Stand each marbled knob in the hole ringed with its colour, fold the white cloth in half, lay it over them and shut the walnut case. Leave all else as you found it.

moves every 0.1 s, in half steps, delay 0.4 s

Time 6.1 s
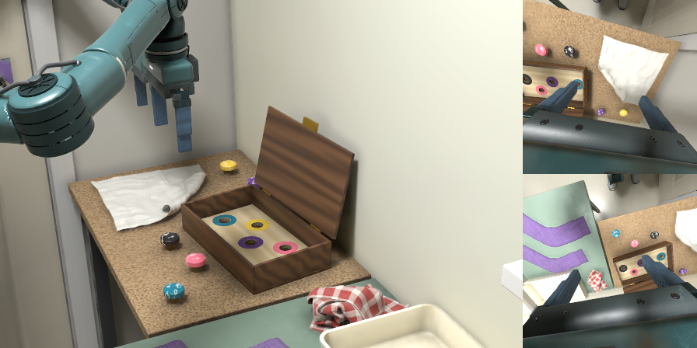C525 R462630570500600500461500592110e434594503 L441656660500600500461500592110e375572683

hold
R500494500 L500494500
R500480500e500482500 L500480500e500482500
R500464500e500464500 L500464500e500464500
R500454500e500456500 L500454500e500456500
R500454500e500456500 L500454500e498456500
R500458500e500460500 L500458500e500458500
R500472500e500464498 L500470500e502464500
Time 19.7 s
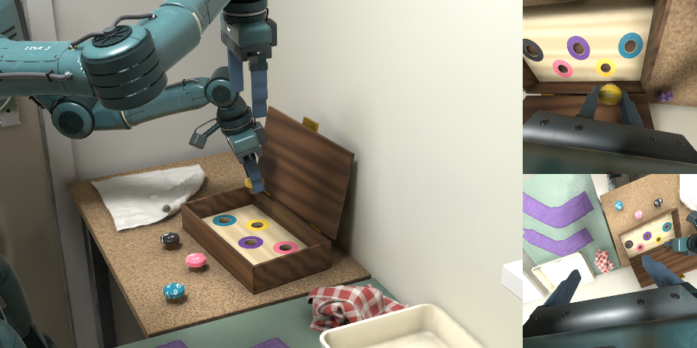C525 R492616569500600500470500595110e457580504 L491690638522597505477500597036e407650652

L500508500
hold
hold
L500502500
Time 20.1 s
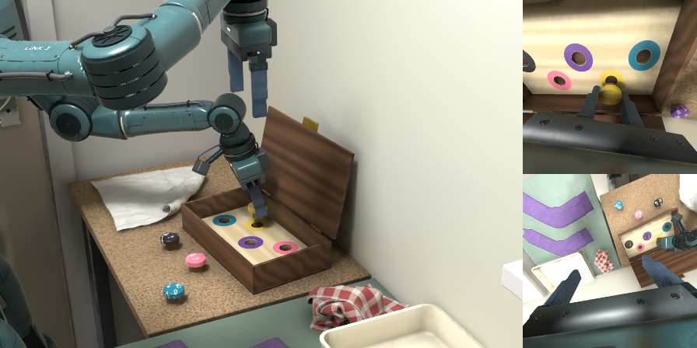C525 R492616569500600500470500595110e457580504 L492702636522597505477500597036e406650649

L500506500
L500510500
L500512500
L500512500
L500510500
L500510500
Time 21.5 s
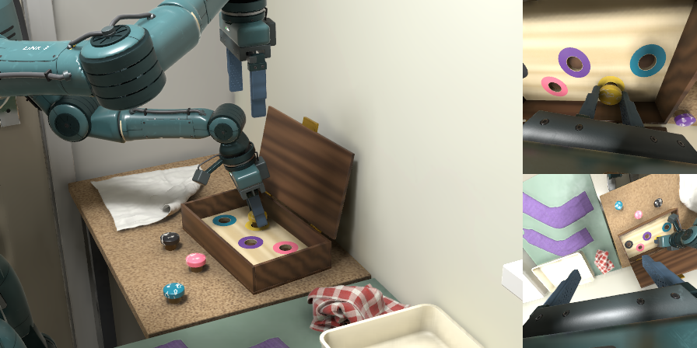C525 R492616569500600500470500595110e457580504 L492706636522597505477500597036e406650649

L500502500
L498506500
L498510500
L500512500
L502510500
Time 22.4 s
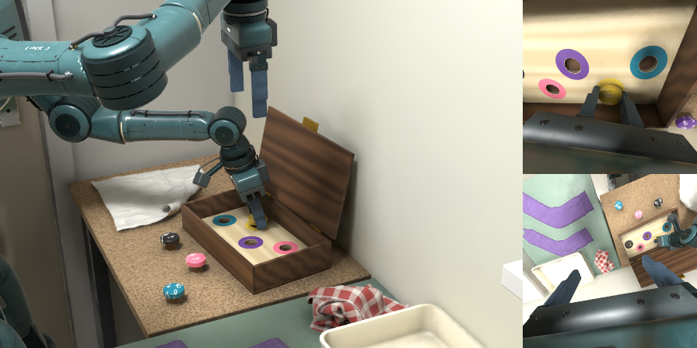C525 R492616569501600500470500595110e457580504 L491708636522597505477500597036e406650649

hold
hold
hold
hold
hold
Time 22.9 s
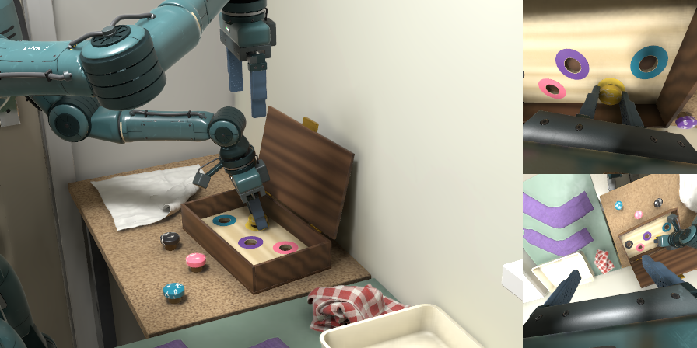C525 R492616569500600500470500595110e457580504 L491708636522597505477500597036e406650649

L500502500500500500512
hold
hold
hold
L500490500
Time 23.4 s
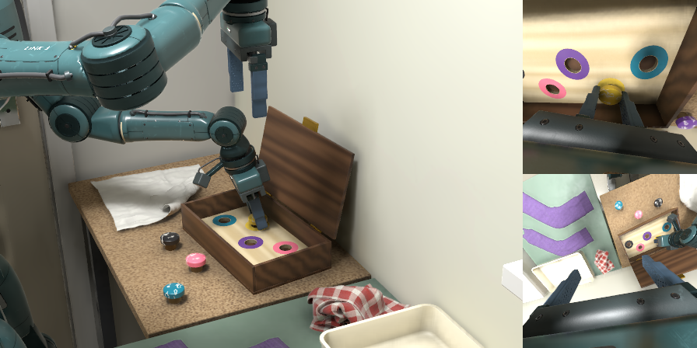C525 R492616569500600500470500595110e457580504 L491708636522597505477500597036e406650649

L500468500
L500442500
L496416501
L486412512500500502510
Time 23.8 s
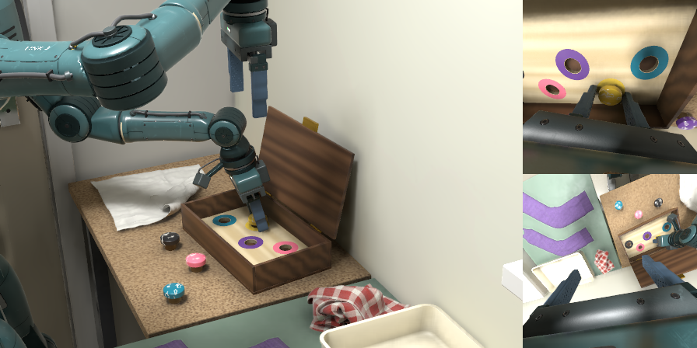C525 R492616569500600500470500595110e457580504 L491708636522597505477500597048e406650649

L462432535
L444460560
L445484578
L466496590502500500500
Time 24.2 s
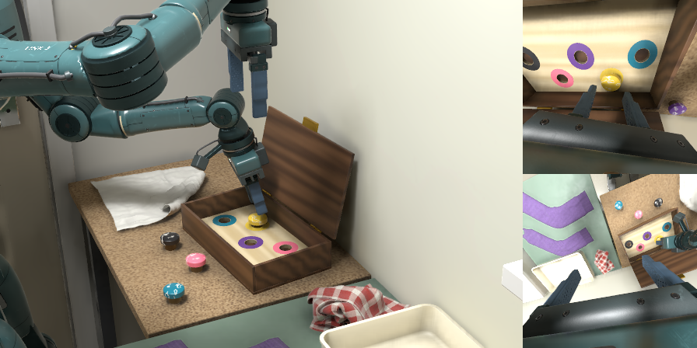C525 R492616569500600500470500595110e457580504 L491693636522597505477500597048e406650650

L499500595
L527500597
L541500598
L543510590
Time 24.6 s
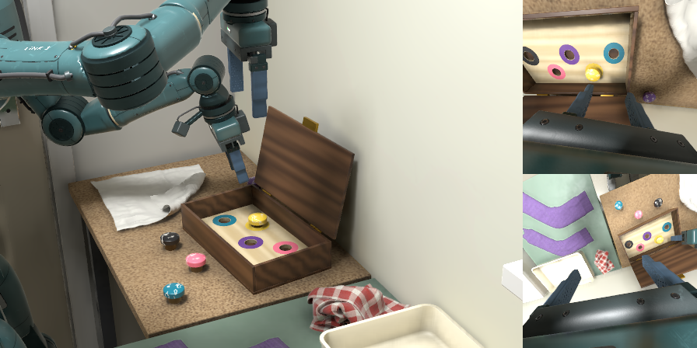C525 R492616569500600500470500595110e457580504 L481685648522598504477501597058e399655656

L537534575
L528552555
L514554526
L503544507
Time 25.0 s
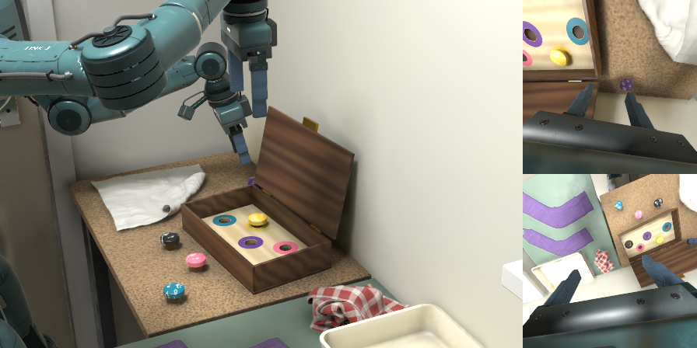C525 R492616569500600500470500595110e457580504 L486686671521598505477500597058e403651669

L498524498
hold
hold
L500514500
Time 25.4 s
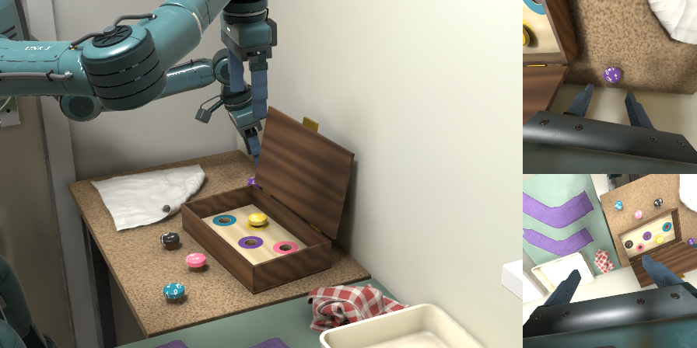C525 R492616569500600500470500595110e457580504 L491695681521598505477500597058e405648671

L502530500
L500540500
L500540500
L500536500500500498500
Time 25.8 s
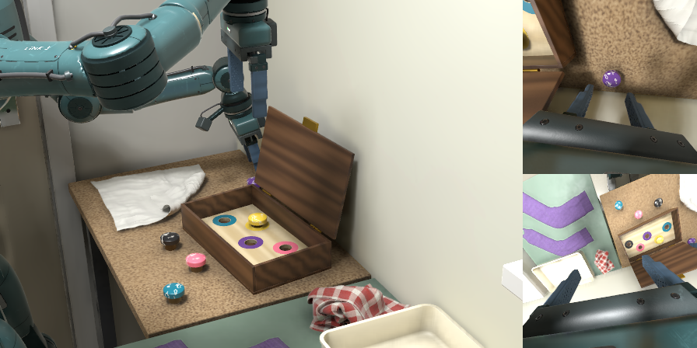C525 R492616569500600500470500595110e457580504 L491698681522598505477500597058e404649671

L502528500
L500516500
L500506500
hold
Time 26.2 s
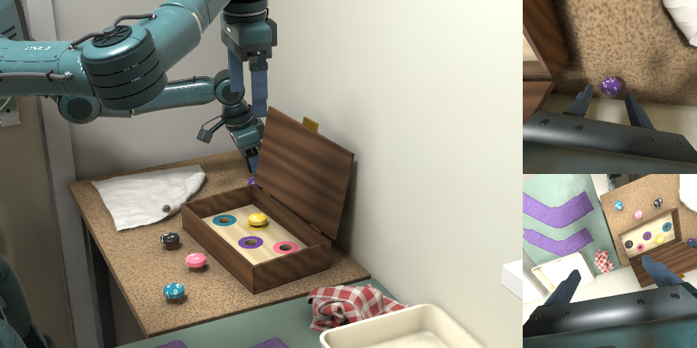C525 R492616569500600500470500595110e457580504 L490706681521598505477500597058e404649670

L500500500500500500466
hold
hold
hold
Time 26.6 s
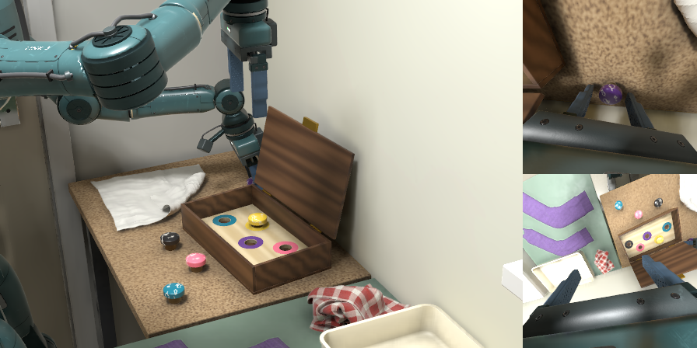C525 R492616569500600500470500595110e457580504 L491710681522597505477500597058e404649670

hold
hold
hold
hold
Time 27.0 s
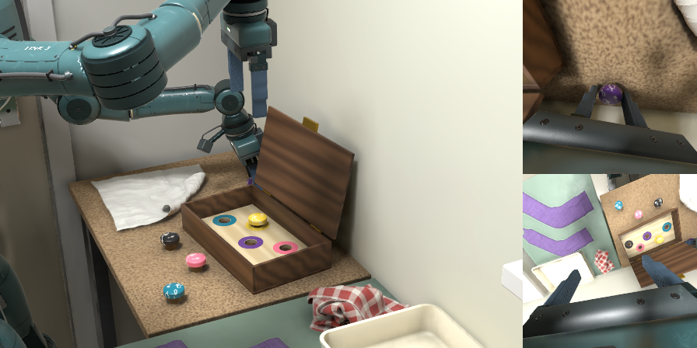C525 R492616569500600500470500595110e457580504 L491710681522597505477500597037e404649670

L500474500
L500446500
L498422498
L493412491
L483424465
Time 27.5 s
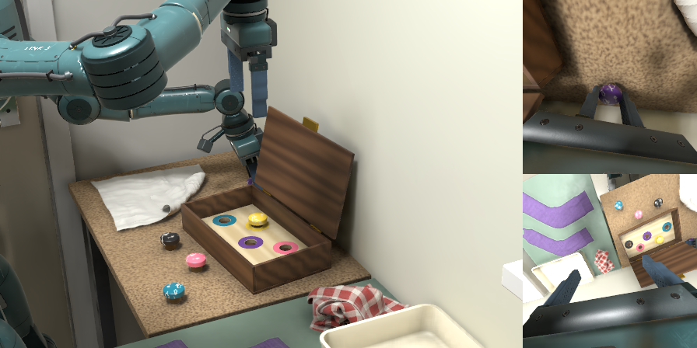C525 R492616569500600500470500595110e457580504 L490709681522597505477500597036e404649670

L472448435
L463476413
L460494407
L460502405
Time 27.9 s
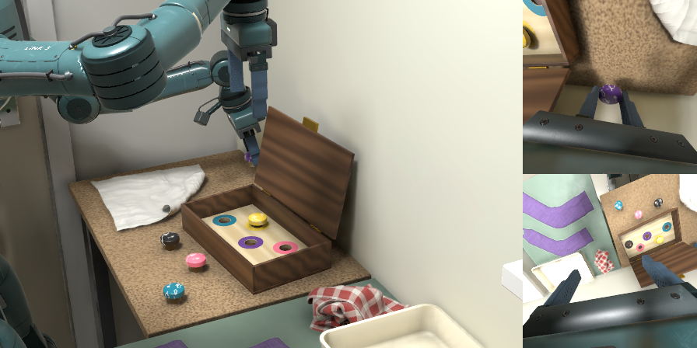C525 R492616569500600500470500595110e457580504 L489690678523597505477500597036e403650670

L465502401
L475504399
L492502397
L515502401
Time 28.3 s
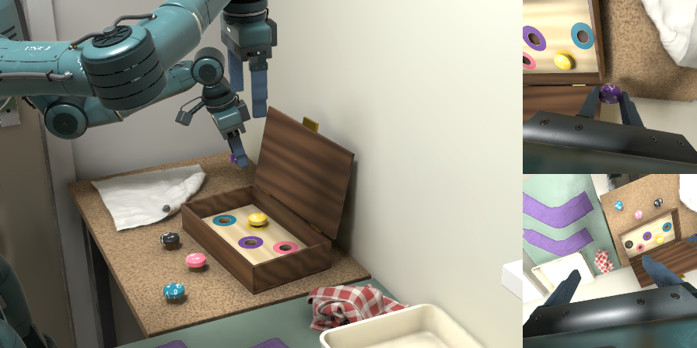C525 R492616569500600500470500595110e457580504 L482687660522597505477500597036e399655664

L533502404e537472455
L544510412e548464477
L542522426498502500500e550462494
L529542454e531476495
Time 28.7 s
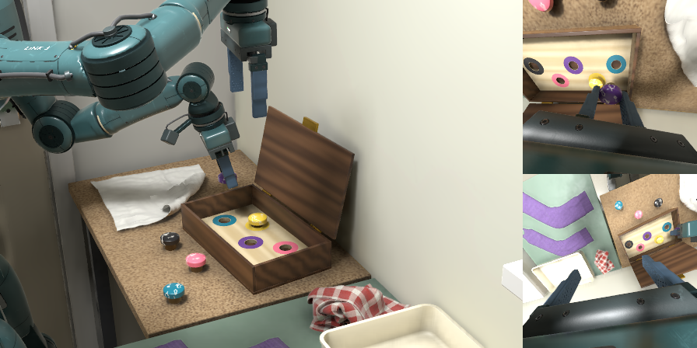C525 R492616569500600500470500595110e457580504 L479687635522597506477499597036e398656649

L516556478498500500500e509492493
L505558493
L502548498
L500528500
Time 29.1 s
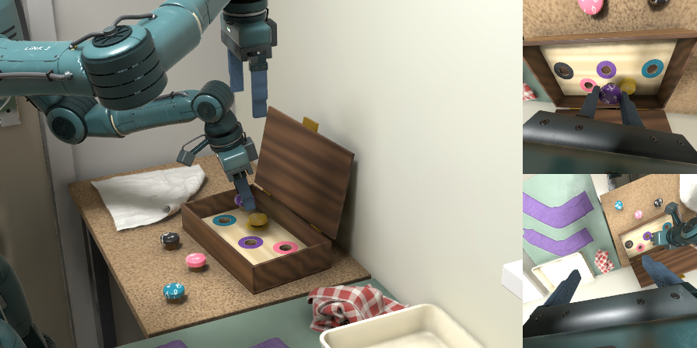C525 R492616569500600500470500595110e457580504 L487690621522597506477499597036e406650646

hold
L500502502
hold
hold
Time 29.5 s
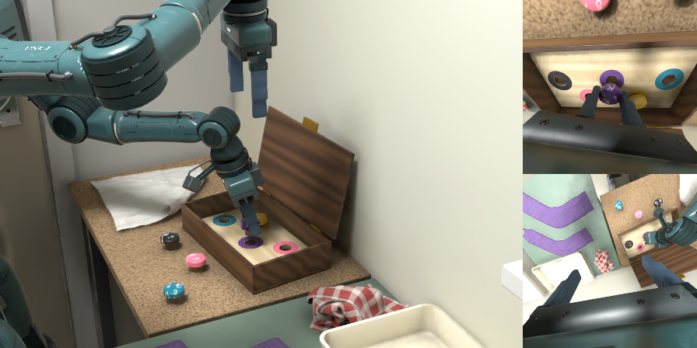C525 R492616569500600500470500595110e457580504 L489702619522597506477500597036e407649645

L500504502
L500508502
L500512500
L500512500
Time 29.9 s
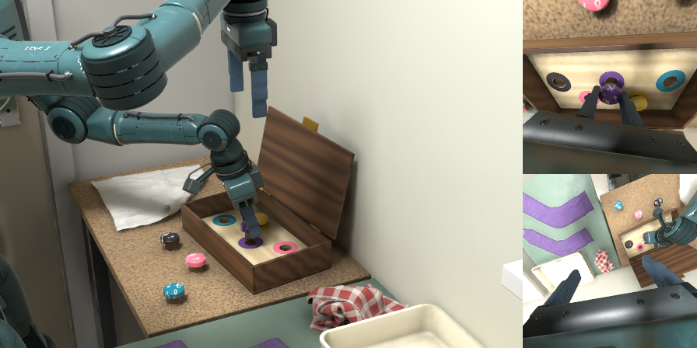C525 R492616569500600500470500595110e457580504 L488702619522597506477500597036e407649645

L500510500
L500510500
L500510500
L500510500
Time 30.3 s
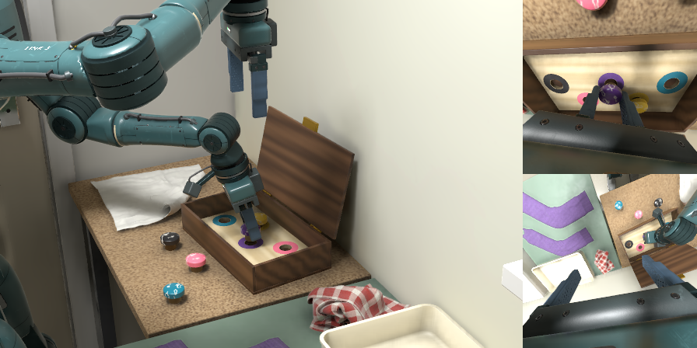C525 R492616569500600500470500595110e457580504 L489704619522597506477500597036e407649645

L500512500
L500512500
L500510500
L500514500
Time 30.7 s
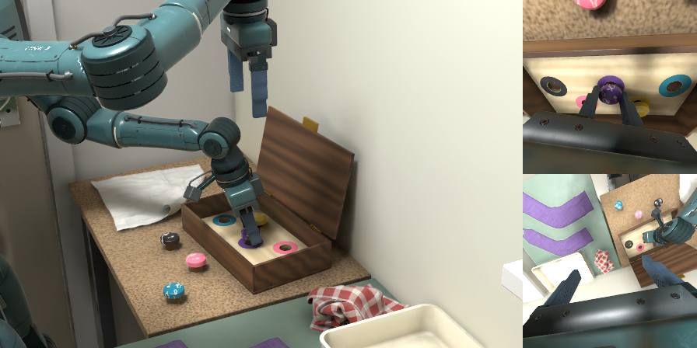C525 R492616569500600500470500595110e457580504 L488707619522597506477500597036e407649644

L500500500
hold
hold
hold
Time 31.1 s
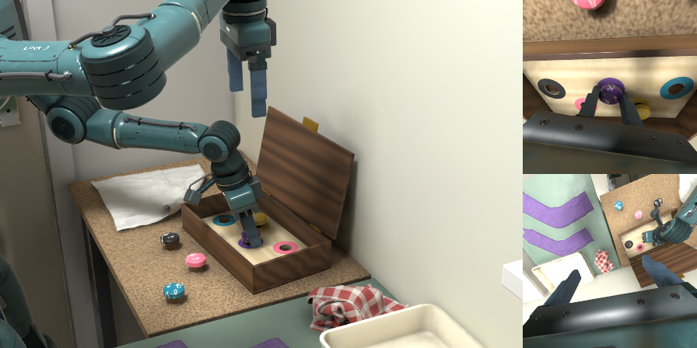C525 R492616569501600500470500595110e457580504 L488708619522597506477499597036e407649644

hold
hold
L500500500500500500512
hold
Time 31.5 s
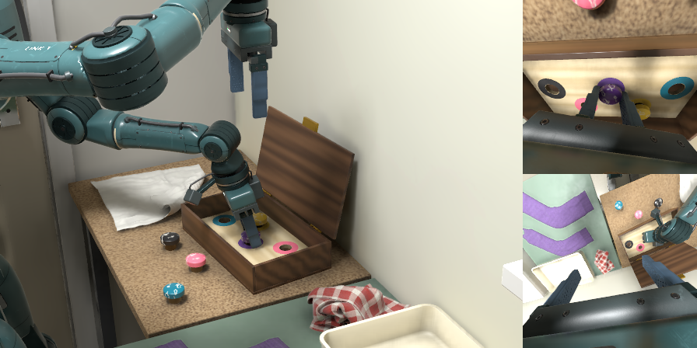C525 R492616569500600500470500595110e457580504 L488708619522597506477500597036e407649644

hold
hold
L500486500
L500462500
L495436507504496499500
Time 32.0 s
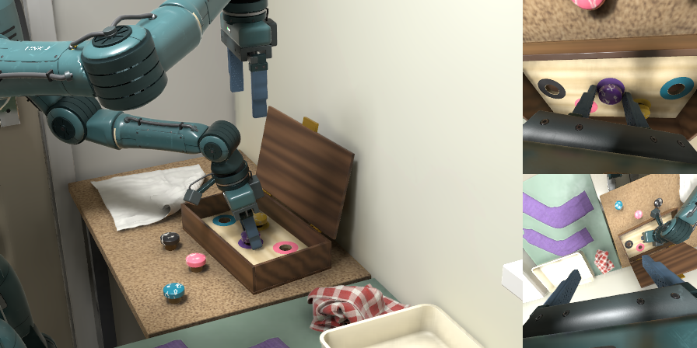C525 R492616569500600500470500595110e457580504 L488708619522597506477500597048e407649644

L484418522513488494500
L472428538514480490460
L459458552506474487460
L450486563500468488460
